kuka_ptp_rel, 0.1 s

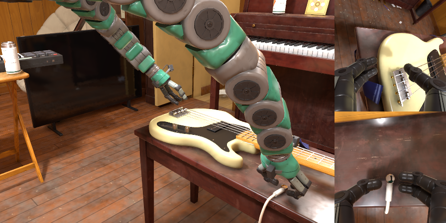R joints -17 31 13 11 34 8 34, 864 -179 514, 43 15 -89, 32 -95 0, 27, tips 0 -23 129, 12 21 130, -12 21 130. L joints 0 32 19 9 62 18 22, 852 403 584, 59 -39 -71, 0 -87 49, 51, tips 0 35 146, 12 -33 147, -12 -33 147. Camera 308 -663 1001, 38 85 -37, 91 -42 -1

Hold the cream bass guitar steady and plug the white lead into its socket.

R: PTP_REL {A1 0.04, A2 0.12, A3 -0.08, A4 -0.06, A5 0.30, A6 -0.02, A7 -0.13}
R: GRIP(26.8)
L: GRIP(51.4)
